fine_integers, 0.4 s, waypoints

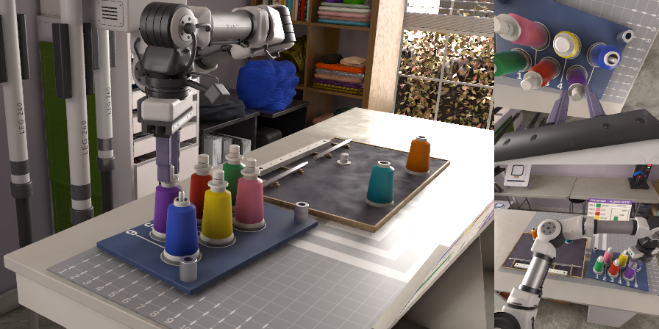R 637 -386 127, 0 0 -100, 43 -90 0, 31. Base. Camera 1243 -1022 436, -55 77 -32, 81 59 4
63680,-38630,12659,30584,6964,12,3087,0,0,0

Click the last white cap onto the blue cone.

63696,-38610,13337,30576,6968,3,3209,4,-3,-2
